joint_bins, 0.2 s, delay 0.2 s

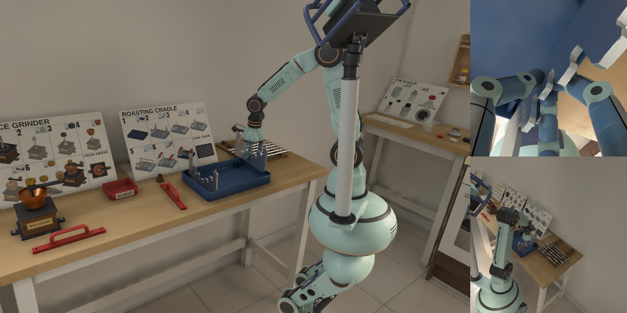R joints -8 6 124 -7 40 124, 374 41 1001, 6 -5 -100, -34 -94 3, 0, tips 0 -12 146, 5 3 146, -5 3 145. Torso joints 281. Base. Camera -305 1291 1604, 48 -79 -39, -84 -54 6

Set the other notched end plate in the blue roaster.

130 132 132 130 120 125 71 128 128 128 128 128 128 128 128 128 128 128 128 128
